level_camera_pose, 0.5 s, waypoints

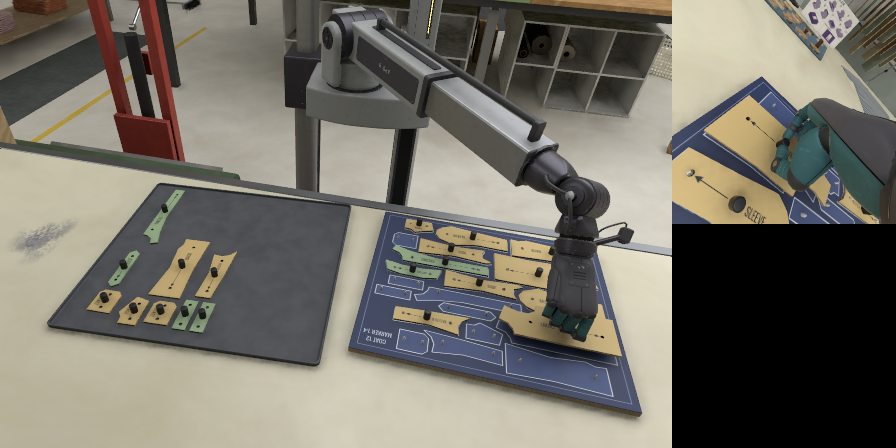R 424 647 536, -1 100 1, -16 1 -99, 0, tips 18 36 104, 19 59 104, 7 32 73, -8 29 66, -17 31 59. Base. Camera 685, 2 62 78, 100 -4 0
R606662384499600501484501401000t500500500i500500500m500500500r500500500l500500500 B500500500

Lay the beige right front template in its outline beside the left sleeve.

R606663384500600501484501401001t500503498i501495497m500500501r500500499l501500502
